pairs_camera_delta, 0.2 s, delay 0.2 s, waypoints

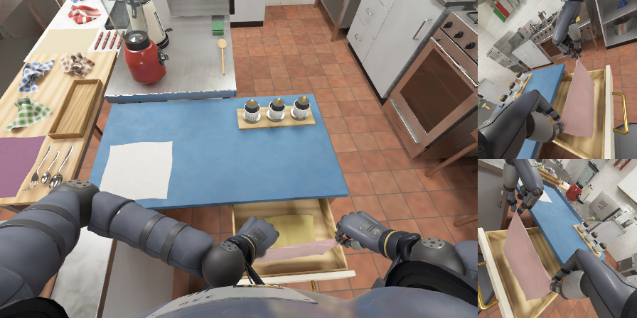R 266 212 592, 0 53 85, -57 -70 43, 0, tips 13 39 125, 17 51 125, 7 45 63, -10 43 56, -22 42 51. L 58 226 580, 0 53 85, -69 61 -38, 0, tips 14 -40 124, 16 -53 126, 6 -45 63, -10 -43 56, -22 -42 51. Base. Head -5 58. Camera 1612, 0 -53 -85

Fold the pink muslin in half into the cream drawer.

R: position x=-3 y=-5 z=+36 rotation rx=+0.0 ry=+0.1 rz=-0.2 thumb thumb_x=+2 thumb_y=+14 thumb_z=-4 index index_x=+2 index_y=-12 index_z=-4 middle middle_x=+0 middle_y=+0 middle_z=+0 ring ring_x=+0 ring_y=+0 ring_z=+0 little little_x=+1 little_y=-1 little_z=+1 | L: position x=-5 y=-6 z=+33 rotation rx=-0.1 ry=-0.3 rz=+0.0 thumb thumb_x=+2 thumb_y=-9 thumb_z=-3 index index_x=+2 index_y=+11 index_z=-4 middle middle_x=+0 middle_y=+0 middle_z=+1 ring ring_x=+0 ring_y=+0 ring_z=+0 little little_x=+1 little_y=+1 little_z=+1 | base forward=-1 left=+0 turn_left=+0.0 | head pan=+0.4 tilt=-0.5
